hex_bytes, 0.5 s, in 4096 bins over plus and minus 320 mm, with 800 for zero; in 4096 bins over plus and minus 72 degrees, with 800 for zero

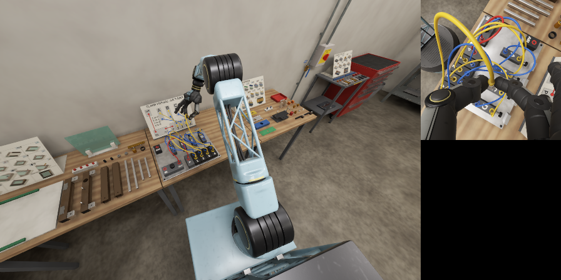R -148 637 782, -30 86 -42, -81 1 59, 6, tips 0 -15 175, 30 97 176, 0 15 177, -30 95 175. Base. Head -17 49. Camera 1836, 0 75 66, 100 0 0

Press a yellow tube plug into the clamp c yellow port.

6588B596A5E094EAD4FFF800800800800800800800800800800800800800800800800800
